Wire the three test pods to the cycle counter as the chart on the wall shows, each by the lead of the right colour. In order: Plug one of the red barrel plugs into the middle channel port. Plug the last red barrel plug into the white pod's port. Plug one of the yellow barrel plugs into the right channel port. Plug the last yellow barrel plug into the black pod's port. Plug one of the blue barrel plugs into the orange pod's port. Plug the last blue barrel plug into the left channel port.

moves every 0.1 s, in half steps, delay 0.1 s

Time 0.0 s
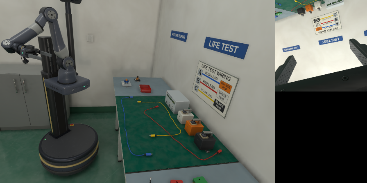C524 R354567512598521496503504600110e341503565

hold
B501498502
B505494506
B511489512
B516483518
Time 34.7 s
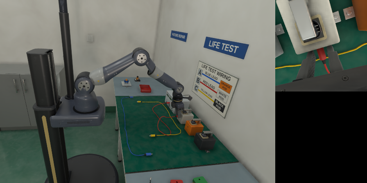C524 R586655501521598504516500401030e505548487

R467456526501466494500
R462470541501448494500
R460490552503438493500
R459502555505434492500
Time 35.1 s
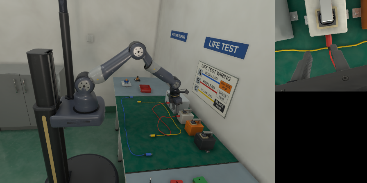C524 R580647506523597510539500408040e499539488

R458502553507432493500
R458502556507432493500
R456502557508432495500
R455502555509432496500
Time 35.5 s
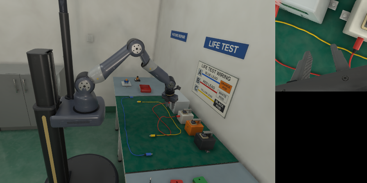C524 R571648518520595525578500437040e497536490

R455502553509432496500
R455502553509432496500
R454502554511432498500
R453502552510434501500
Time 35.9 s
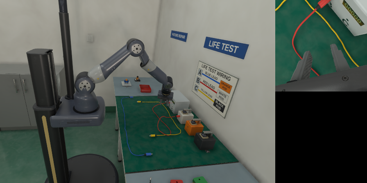C524 R562648530506592538599500484040e497537492

R452502550510432501500
R453502549509432503500
R452502548509434503500
R452502548509434506500
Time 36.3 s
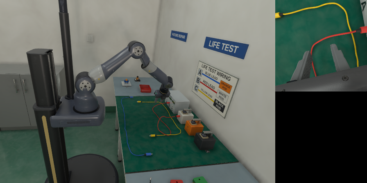C524 R552649541485589543594500533040e499541497

R451500546509434506500
R453502545509432506500
R453502545507432507500
R454502544505434508500
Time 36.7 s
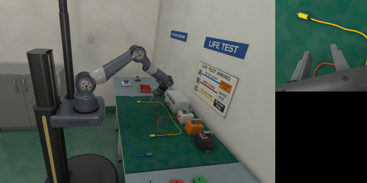C524 R541650552461585534566500575040e501549505

R455502541504436509500
R456502538504434509500
R456502538502434511500
R459508536501440509500
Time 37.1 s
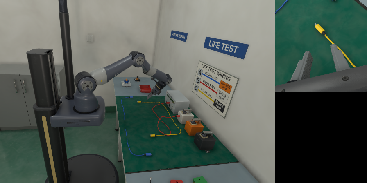C524 R531651561443581512521500598040e501560517

R461516532500448507500
R470522517500468504500
R482526502499488503500
R492516495
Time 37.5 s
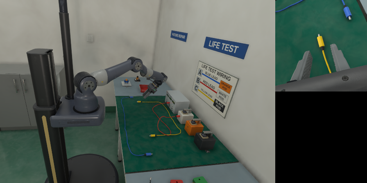C524 R524654568438578490484500599040e498572527

hold
R497498499502500499500
R499498498
hold
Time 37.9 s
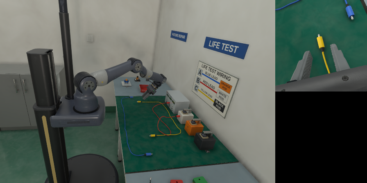C524 R523656567438578489483500599040e498573528

R499500498500500500494
R488508496
R478518495
R470528493
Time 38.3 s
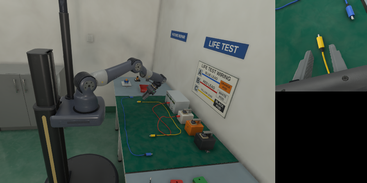C524 R522657567438578489483500599034e498572528

R466534491
R471528492
R481520496500500500500
R489510498
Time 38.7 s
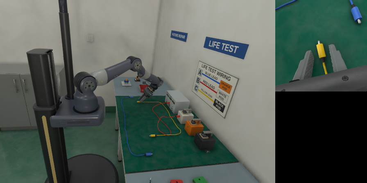C524 R516664566438578489483500599034e496570529

hold
hold
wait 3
R501498497
hold
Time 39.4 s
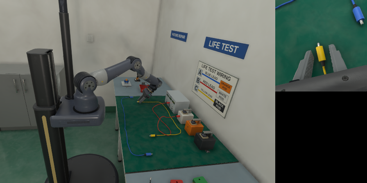C524 R514665566438578489483500599034e496570529

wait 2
R498498497500500500466
hold
R499496498
hold
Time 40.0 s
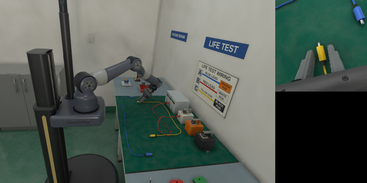C524 R514665566438578489483500599024e496570529

hold
hold
R502492499
R504478500
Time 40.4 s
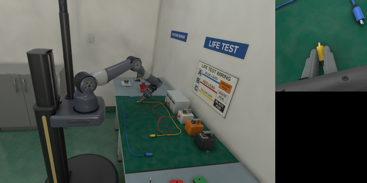C524 R515665566438578489483500599012e496570529

R509462496496506493500
R519450493485518484500
R525452487475530473500
R527466480468538466500
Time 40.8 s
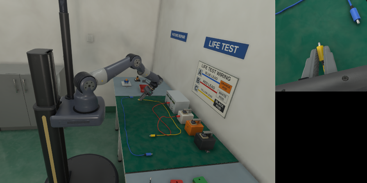C524 R517658566442580489489506599012e495564528

R526476478468542461500
R526482478470544460500
R526484478471546459500
R526486478474550460500
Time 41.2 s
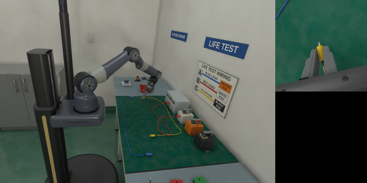C524 R523653562461591484524527593012e491552526

R528486477478550459500
R530488476482550457500
R530488476485550455500
R530490476490552454500
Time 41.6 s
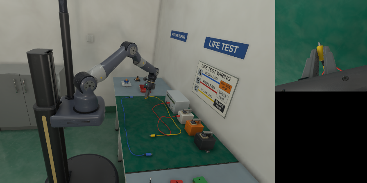C524 R530650557483596478565527571012e486544525

R531492475495552456500
R531492475498552456500
R533492474502552456500
R533494474508552457500
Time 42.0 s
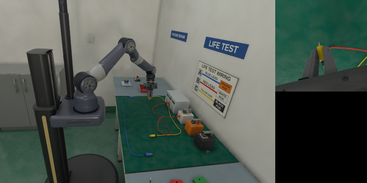C524 R537649552507597475592504539012e483539523

R534494471513552458500
R534494471518552458500
R533494474522552460500
R533494474526550462500
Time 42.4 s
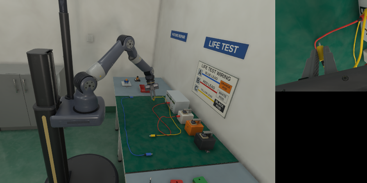C524 R545648547528593477596471500012e481534520

R535494473532550465500
R533494474536550467500
R531494475540548470500
R531492475543546475500
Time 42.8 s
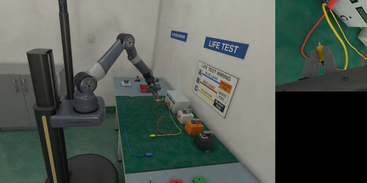C524 R553647541544588484578453457012e481532516

R531492475545546478500
R531490475549546480500
R530490476552544485500
R533488477553544490500
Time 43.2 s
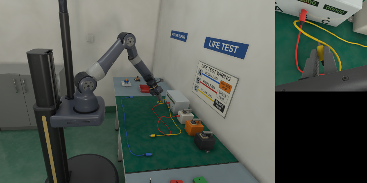C524 R560646536555583495549463421012e483530510

R537490481549540492500
R543490486543532493500
R541492490530522495500
R531494497
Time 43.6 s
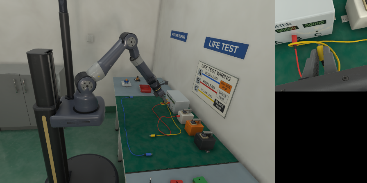C524 R568644533561579508521494402012e486530504

R517498501503502498500
R507498500
hold
hold
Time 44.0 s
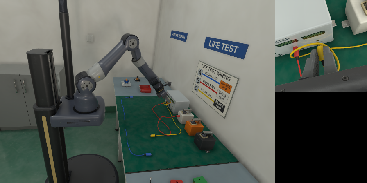C524 R573644533562577511517500401012e488531504

hold
R499516503499502503500
R500534507500504507500
R501544509498502508500
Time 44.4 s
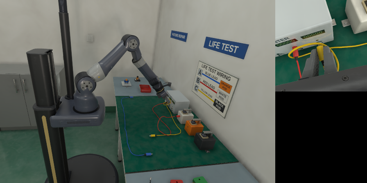C524 R573646533561579510516500401012e489532504

R503544508498502508500
R507534507500502507500
R510522505
R514510503499500503500
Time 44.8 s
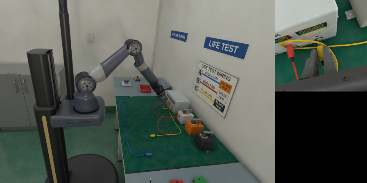C524 R575655535557582508514500401012e493539507

R516502502
R516498502
R516498502
R520496501
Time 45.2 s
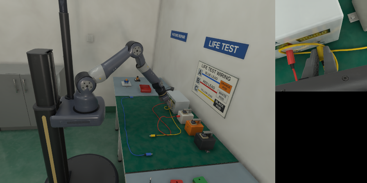C524 R578656536556583508514500401012e495542507

R522494500
R523494502
R523494502
hold
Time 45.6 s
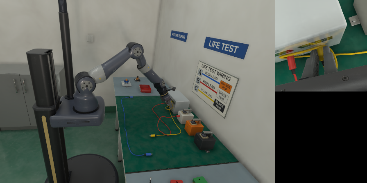C524 R580656536554584507514499401012e497544507

hold
R504496500
R493498497
R491498497
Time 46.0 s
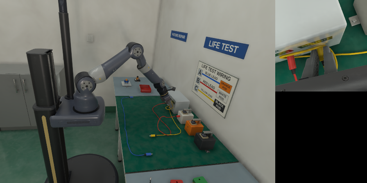C524 R580656536555583508514500401012e496544507

hold
hold
R496496498500500500500
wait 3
R496498498500500500514
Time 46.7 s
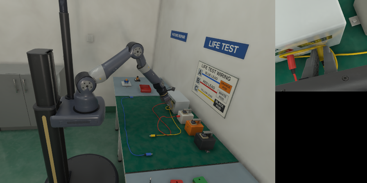C524 R580656536556582508514500401012e496543507

hold
hold
R499498498
hold
hold
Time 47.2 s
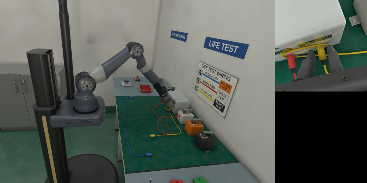C524 R580656536556582508515500401026e496543507

R488486496500500500514
R477472494500502500500
R469464482500512500500
R468464468500526500500
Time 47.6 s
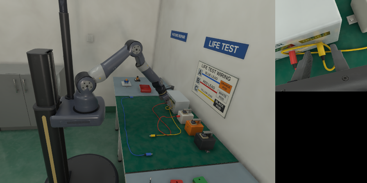C524 R577652535556582507513500401040e494540507

R470474453502544499500
R475488440501556497500
R479496430499564498500
R481498429499568498500
